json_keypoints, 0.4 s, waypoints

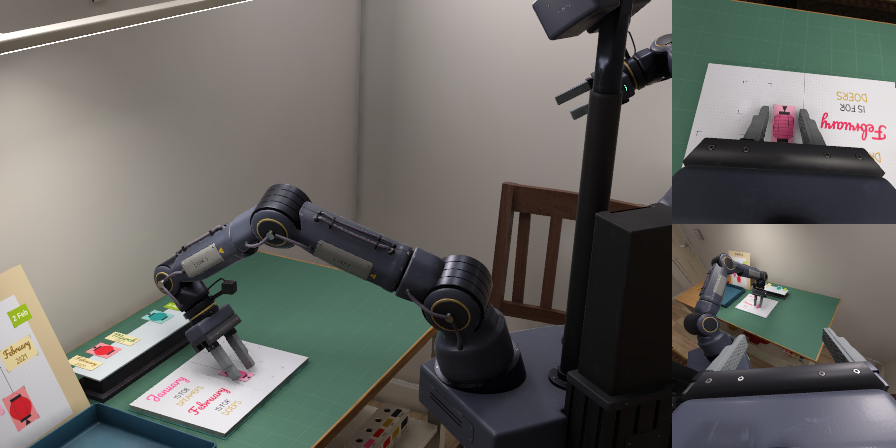R 326 -201 504, 32 83 -47, 93 -36 0, 110. L 352 506 30, -49 -42 -76, -65 76 0, 42. Base. Camera -1284 1041 984, 85 -38 -35, -40 -91 2
{"right": {"points": [287.6, -300.0, 559.7, 265.2, -177.6, 503.7, 386.5, -224.4, 503.9]}, "left": {"points": [411.7, 555.9, 121.3, 332.2, 529.9, 29.7, 372.6, 482.2, 29.5]}, "base": [0.0, 0.0, 0.000]}

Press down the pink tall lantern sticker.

{"right": {"points": [287.5, -300.3, 559.6, 265.2, -177.9, 503.6, 386.5, -224.7, 503.9]}, "left": {"points": [433.4, 542.6, 124.7, 353.8, 516.7, 33.1, 394.2, 469.0, 32.9]}, "base": [0.2, -0.1, 0.000]}
